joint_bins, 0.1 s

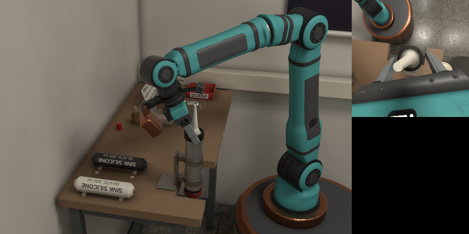R joints -60 3 94 11 106 26, 294 493 198, -36 -26 -90, -58 82 0, 72. Camera -218 1541 891, 42 -77 -48, -88 -48 0

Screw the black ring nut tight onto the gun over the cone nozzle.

120 128 128 109 127 90 167
